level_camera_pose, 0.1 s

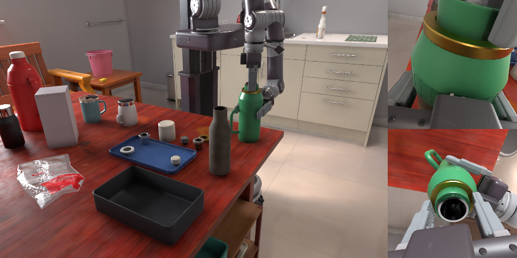R 206 289 1019, -1 100 1, 17 -1 99, 61. L 195 390 1005, -63 22 -74, -76 0 65, 86. Base. Camera 1252, -1 41 91, 100 3 0
R552572505499600501517499599061 L549598501437522426424500565086 B500500500

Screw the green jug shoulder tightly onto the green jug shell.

R552572505499600500489500599061 L549598501437522426424500565073
